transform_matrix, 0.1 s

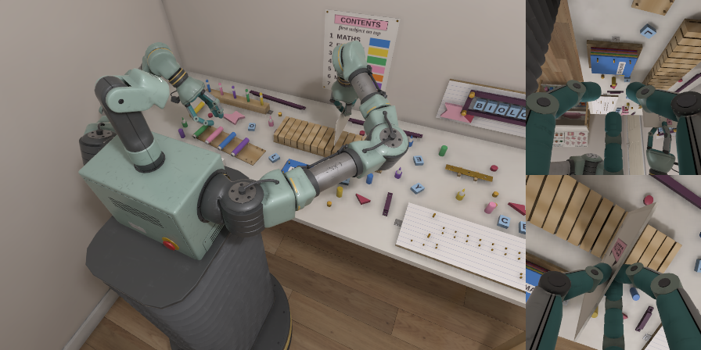R 608 -259 229, 24 4 -97, 0 -100 -4, 0, tips 0 -10 146, 6 4 146, -6 4 146. L 381 108 271, 6 -57 -82, 82 50 -29, 29, tips 0 23 147, 19 -11 147, -20 -11 147. Base. Camera -271 -497 996, 52 37 -77, 46 -88 -10
right matrix: 0.971 -0.002 0.240 0.608 -0.012 -0.999 0.040 -0.259 0.240 -0.042 -0.970 0.229; gripper: 0.000; thumb: 0.000 -0.010 0.146; index: 0.006 0.004 0.146; middle: -0.006 0.004 0.146
left matrix: -0.573 0.817 0.063 0.381 0.649 0.499 -0.574 0.108 -0.501 -0.288 -0.816 0.271; gripper: 0.029; thumb: 0.000 0.023 0.147; index: 0.019 -0.011 0.147; middle: -0.020 -0.011 0.147
base: 0.000 0.000 0.000

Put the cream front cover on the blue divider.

right matrix: 0.972 -0.003 0.237 0.567 -0.061 -0.969 0.241 -0.251 0.229 -0.249 -0.941 0.234; thumb: 0.000 -0.002 0.143; index: -0.003 -0.002 0.140; middle: 0.004 -0.003 0.139
left matrix: -0.573 0.817 0.063 0.381 0.649 0.500 -0.574 0.108 -0.500 -0.288 -0.817 0.272; gripper: 0.030; index: 0.020 -0.011 0.147; middle: -0.020 -0.012 0.147
